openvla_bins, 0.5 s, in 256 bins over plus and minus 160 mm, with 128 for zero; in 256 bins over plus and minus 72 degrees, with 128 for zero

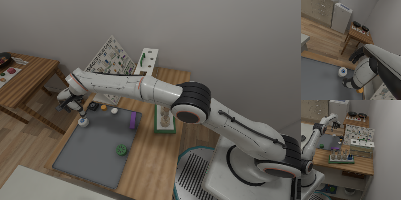R -402 67 734, -3 68 73, -88 -37 30, 80, tips 21 16 177, 33 117 178, 9 117 178, -14 57 93, -31 55 84. Base. Camera 791, -4 -57 -82

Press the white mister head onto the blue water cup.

123 156 164 126 130 131 149 128 128 128 128 128 128 128 128 128 128 128 128 128 128 128 128 128 128
